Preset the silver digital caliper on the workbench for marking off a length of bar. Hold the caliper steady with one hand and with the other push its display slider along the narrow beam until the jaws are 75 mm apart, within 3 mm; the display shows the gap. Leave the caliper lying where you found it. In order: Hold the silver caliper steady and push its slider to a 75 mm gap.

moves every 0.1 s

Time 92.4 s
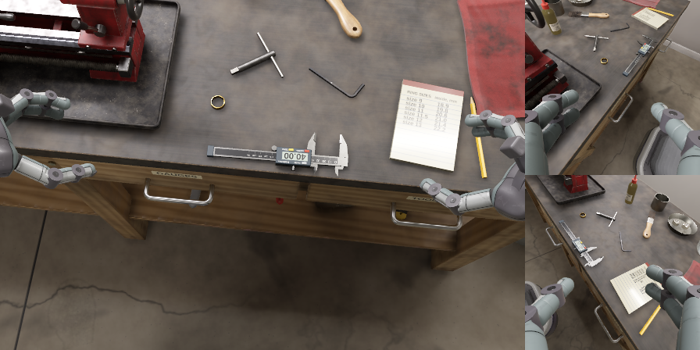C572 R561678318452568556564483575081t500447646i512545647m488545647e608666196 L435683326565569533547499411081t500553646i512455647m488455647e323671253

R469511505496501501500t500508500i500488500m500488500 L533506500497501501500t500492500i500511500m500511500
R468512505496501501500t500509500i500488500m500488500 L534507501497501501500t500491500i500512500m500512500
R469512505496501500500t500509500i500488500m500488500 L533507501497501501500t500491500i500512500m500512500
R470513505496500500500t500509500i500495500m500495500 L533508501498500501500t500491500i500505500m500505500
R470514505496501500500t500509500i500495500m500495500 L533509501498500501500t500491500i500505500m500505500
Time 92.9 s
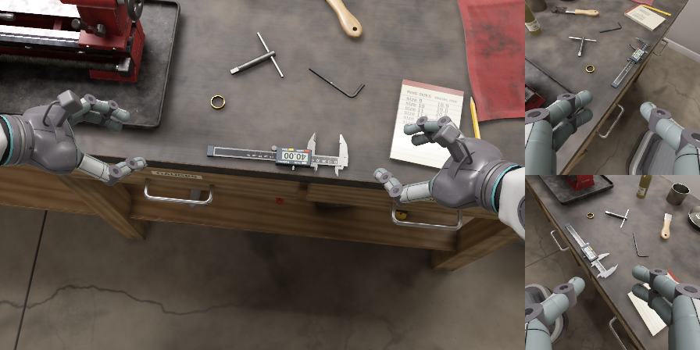C572 R546685321452572551565490575054t500460646i512531647m488531647e610650204 L453688327564571529545496411054t500540646i512469647m488469647e337680268

R471515505496501501500t500512500 L531510501498501501500t500489500
R470515504496501501500t500504499i500495499m500495499e497456527 L531511501497501501500t500496499i500505499m500505499
R472516504497501500500t500513497i500488497m500488497 L530512501497500501500t500486496i500512497m500512497
R472518505497501500500t500504500i500501500m500501500 L531513501497500501500t500496500i500500499m500500499
R474518505496501500500t500509498i500497499m500497499 L529515501498501501500t500491498i500504499m500504499
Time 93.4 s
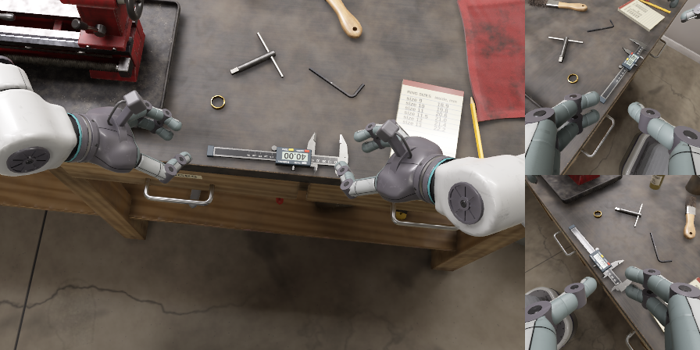C572 R531695324453575547567495574034t500473645i512524646m488524646e608629218 L469695329562574524545492411034t500527645i512477645m488477645e351685278

R476519505496501500500t500498501i500506501m500506501 L526516501498501501500t500502501i500494501m500494501
R478519505496501501500 L524517501498501500500
R480519504496501501500i500504501m500504501 L522517501497500500500
R484518503497501500500 L518517501498500501500t500502501
R486516503497500500500 L515515501498501501500
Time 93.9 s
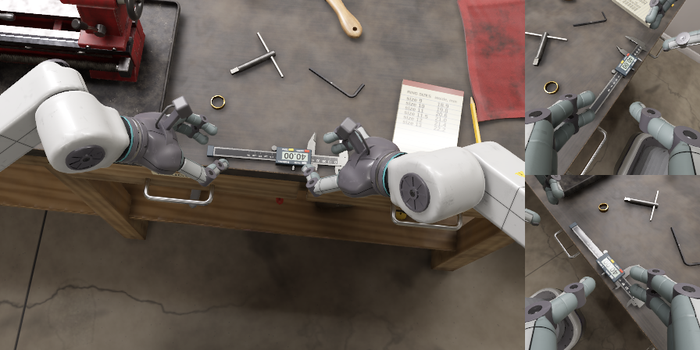C572 R521705327453578542568501574040t500471645i512528647m488528647e602620233 L481705330561576520544489411040t500529645i512472646m488472646e362689283

R489513503498500500500 L511514501
R491511502498501500500 L509512500498500500500
R493509501 L506510499
R495507500499500500500 L504506499
R497503500 L501504500500500500500
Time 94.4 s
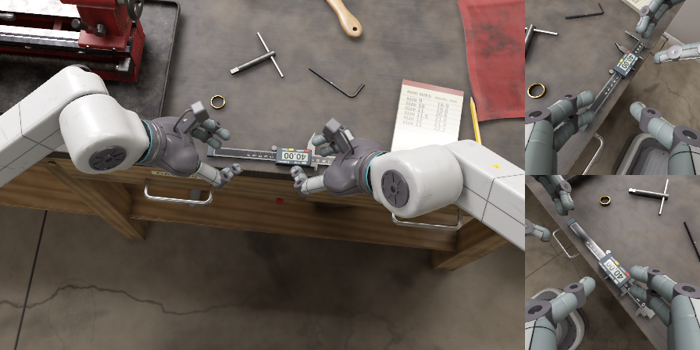C572 R518711328453579540568503573040t500471645i512528647m488528647e599620241 L485710330561577518543487411040t500529646i512472646m488472646e366691283

R498501500 L500501500
L500500499
hold
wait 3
R499498498
R499497498 L498497499
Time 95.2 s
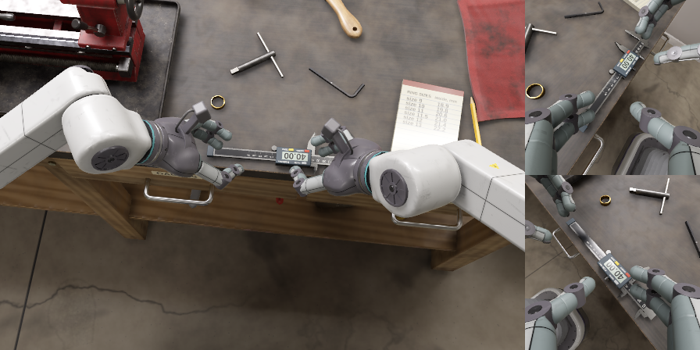C572 R518711328453579540568503573040t500471645i512528647m488528647e598620241 L485711330561577518543487411040t500529646i512472646m488472646e366692283

R498497498 L498497498
hold
hold
hold
R499501499 L499502500
R499505500 L498507501
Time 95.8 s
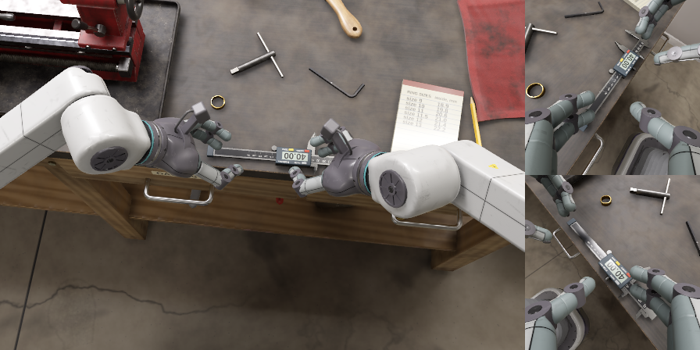C572 R517712328453579540568503573040t500471645i512528647m488528647e598620242 L485711330561577518543487411040t500529646i512472646m488472646e366692283

R499508501 L498511502
R499509501 L498512503
R499508501 L499512502
R499507500 L499510501
R498505499 L499508500
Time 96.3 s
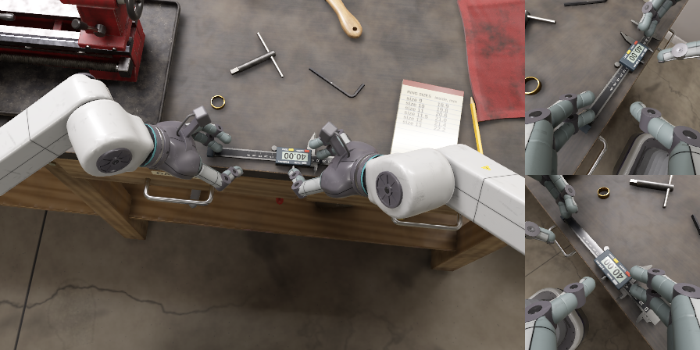C572 R517717329453579540568503573040t500471645i512528647m488528647e598622244 L485718331561577518543487411040t500529646i512472646m488472646e366693282

R499503499 L499505499
R499501499 L499503499
hold
R499500499 Lm500500501
hold
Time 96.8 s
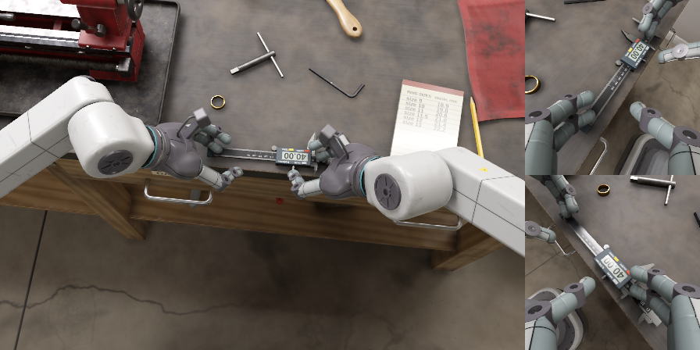C572 R517718329453579540568503573040t500471645i512528647m488528647e598622245 L485719332561577519543487411040t500529646i512472646m488473646e366694281

hold
Lm500499501
L500501498
R499500499 L500502498m500498501
R498501500 L500503498
R496501500 L500504499
R494500500
R492499500 L499504498
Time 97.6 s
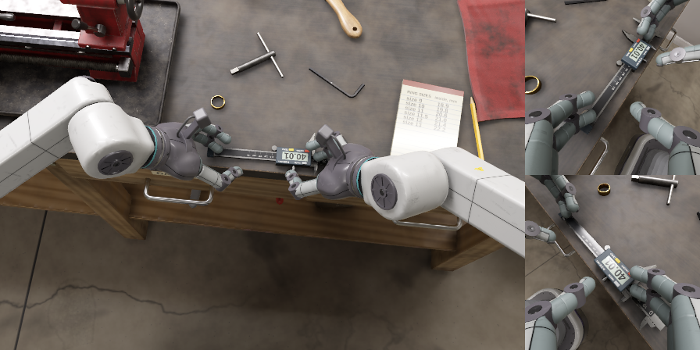C572 R516719329453579540568503573040t500471645i512528647m488528647e597622246 L485719332561577519543488411039t500529646i512472646m488474646e366694281

R490499500 Lm500496502
R489498500
R488498500 L500504498
R488498501m500498500 Lm500496502
R489498501m500497500
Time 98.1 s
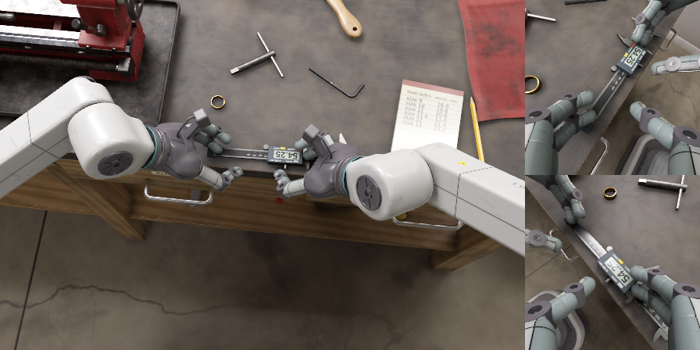C572 R511719329454579540568503573041t500471645i512528647m488530647e593619251 L485719332561577519543488411039t500529646i512472646m488473646e366694281

R490499501 Lm500495502
R491499500m500496499
R492499500
R493498500
R494498500m500496499 Lm500494502
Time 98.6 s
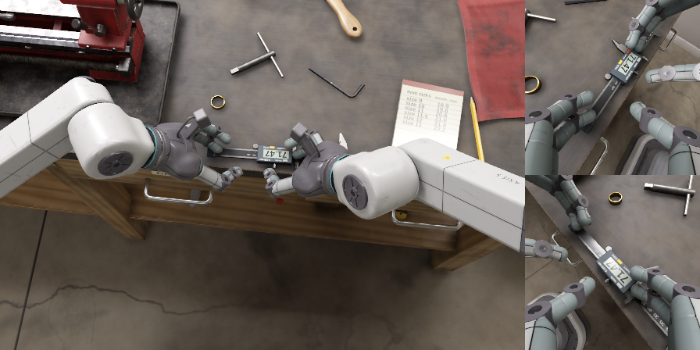C572 R507719330454579540568503573040t500471645i512528647m488529647e590618254 L485719332561577519543488411039t500529646i512472646m488473646e366694281

R495498499
hold
R498499499
Lm500493503
hold
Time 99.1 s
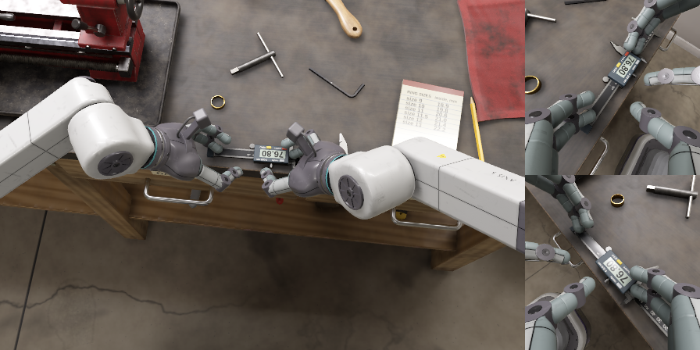C572 R506719330454579540568503573040t500471645i512528647m488528646e589617255 L485719332561577519543488411040t500529646i512472646m488473646e366694281

Rm500496500
Lm500493502
hold
R500498499 Lm500492502
R502497499 L500503499
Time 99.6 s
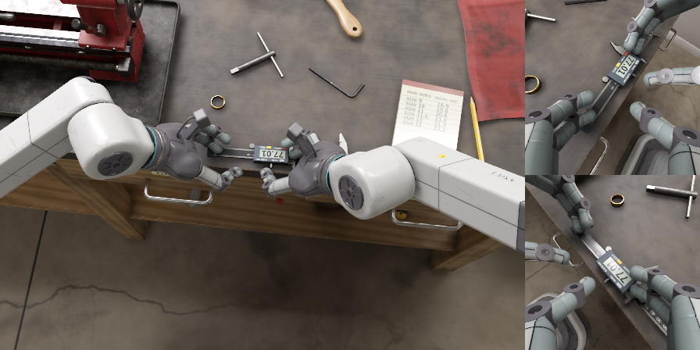C572 R506719330454579540568503573040t500471645i512528647m488528647e589617255 L485719332561577519543488411040t500529646i512472646m488473647e366694281

R506494498 L499494499
R510490496m500501500 L497484498
R512484494m500502500 L493473498
R512479491m500503500 L490470496m500503499
R513474489 L485471495m500506498
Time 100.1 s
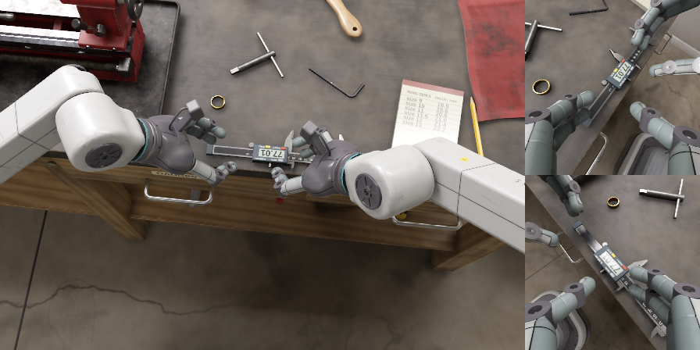C572 R512713328453579540568503573039t500471645i512528647m488527647e594617247 L482711331561577518543487411043t500529646i512472646m488466649e364691283

R513472488t500497500i500503500m500503500 L482473495t500503500i500497500m500502498
R513471488t500492500i500508500m500508500 L479475495t500509500i500491501m500494499e488494498
R514472488t500487500i500513500m500513500 L478478495t500513500i500487501m500488500e487495496
R515474488t500489500i500511500m500512500 L478481494t500511500i500489500m500490500
R514476488 L479482495
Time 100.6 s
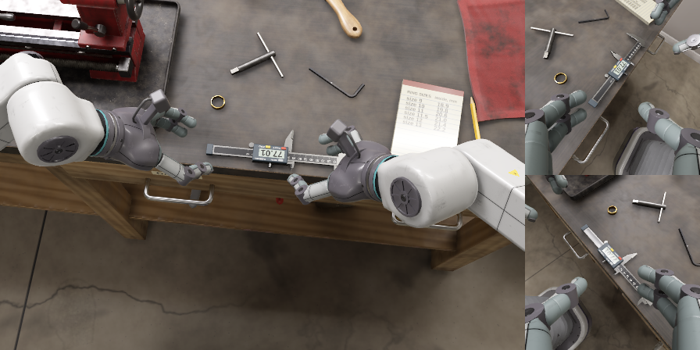C572 R519700323453579540568503573062t500460645i512539647m488539647e601616232 L472699329561577518543487411063t500541646i512461647m488460647e357687281

R513480489 L482485495
R510485491m500501500 L487488496
R507490494i500501500 L491492498
R503494497 L495496498
R501497498
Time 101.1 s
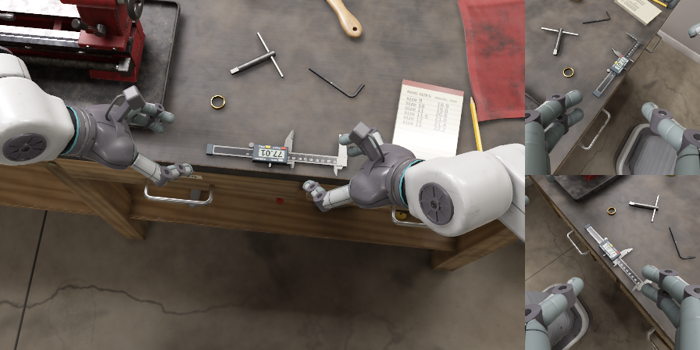C572 R524693319453579540568503573067t500457645i512542647m488542647e605620223 L466694327561577518543487411068t500543646i512458647m488458647e352684279

R500498499500501500500
hold
hold
hold
hold
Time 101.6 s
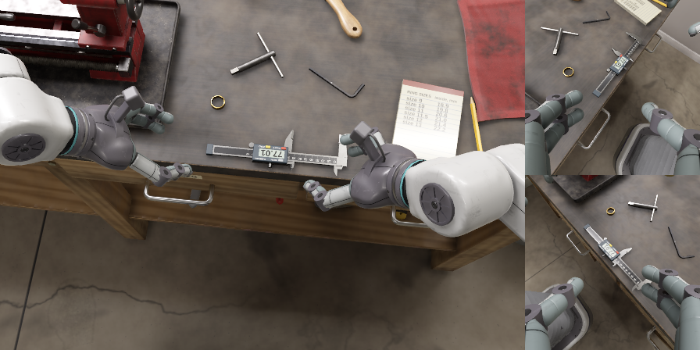C572 R524693319453579540569503573067t500457645i512542647m488542647e605620223 L466694327561577518543487411068t500543646i512458647m488458647e352684279

hold
hold
hold
hold
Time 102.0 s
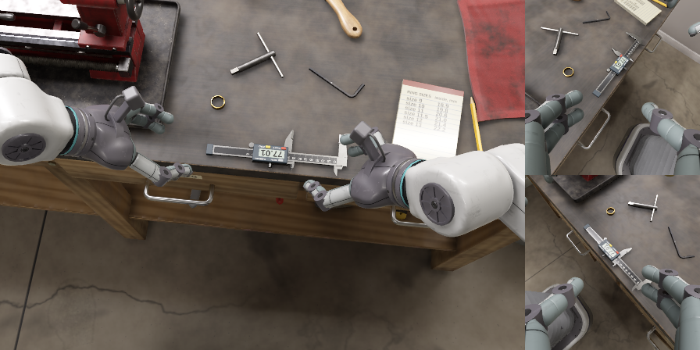C572 R524693319454579540569503573067t500457645i512542647m488542647e605620223 L466694327561577518543487411068t500543646i512458647m488458647e352684279

L499498499
done
